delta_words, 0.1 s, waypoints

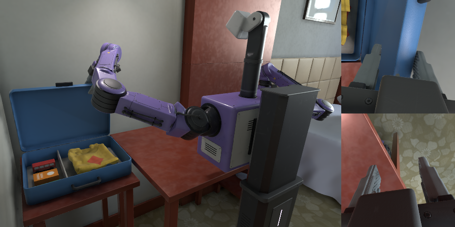R 560 355 1266, 0 100 0, 93 0 36, 60. L -373 228 1022, -57 79 22, -47 -54 70, 50. Base. Camera 587, 1 32 95, 100 -4 0

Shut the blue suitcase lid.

R right 0 ccw 1 L right 19 down 11 near 42 tipaway 6 cw 4 tipright 3 close 1 B500500500
